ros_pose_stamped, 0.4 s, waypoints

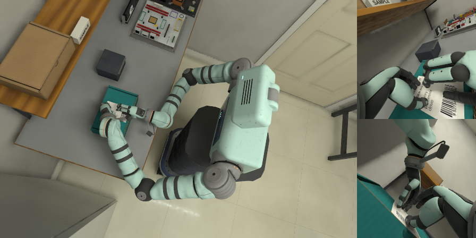R 527 39 914, 81 2 -59, 59 1 81, 28, tips 13 20 104, 18 61 105, 3 61 105. L 572 54 905, -9 -25 -96, -81 58 -8, 31, tips 12 -18 105, 18 -61 105, 3 -61 105. Base. Camera 354 352 1961, -8 -33 -94, -94 -28 19
right_pose: {position: {x: 0.5267, y: 0.0391, z: 0.9138}, orientation: {x: 0.622, y: 0.638, z: 0.327, w: 0.316}}
right_gripper: {position: 0.0283}
right_thumb: {thumb_x: 0.0130, thumb_y: 0.0203, thumb_z: 0.1041}
right_index: {index_x: 0.0179, index_y: 0.0608, index_z: 0.1051}
right_middle: {middle_x: 0.0034, middle_y: 0.0615, middle_z: 0.1051}
left_pose: {position: {x: 0.5720, y: 0.0540, z: 0.9047}, orientation: {x: 0.447, y: -0.884, z: 0.092, w: 0.097}}
left_gripper: {position: 0.0306}
left_thumb: {thumb_x: 0.0123, thumb_y: -0.0179, thumb_z: 0.1047}
left_index: {index_x: 0.0176, index_y: -0.0610, index_z: 0.1052}
left_middle: {middle_x: 0.0035, middle_y: -0.0612, middle_z: 0.1054}
base: {forward: 0.0000, left: 0.0000, turn_left: 0.000}

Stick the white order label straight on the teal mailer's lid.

right_pose: {position: {x: 0.5145, y: -0.0024, z: 0.9431}, orientation: {x: 0.591, y: 0.685, z: 0.315, w: 0.287}}
right_gripper: {position: 0.0806}
right_thumb: {thumb_x: 0.0129, thumb_y: -0.0135, thumb_z: 0.1026}
right_index: {index_x: 0.0180, index_y: 0.0862, index_z: 0.1052}
right_middle: {middle_x: 0.0033, middle_y: 0.0863, middle_z: 0.1052}
left_pose: {position: {x: 0.5422, y: 0.0825, z: 0.9360}, orientation: {x: 0.429, y: -0.893, z: 0.111, w: 0.074}}
left_gripper: {position: 0.0794}
left_thumb: {thumb_x: 0.0122, thumb_y: 0.0077, thumb_z: 0.1043}
left_index: {index_x: 0.0177, index_y: -0.0864, index_z: 0.1054}
left_middle: {middle_x: 0.0034, middle_y: -0.0883, middle_z: 0.1056}
base: {forward: 0.0000, left: -0.0001, turn_left: 0.000}
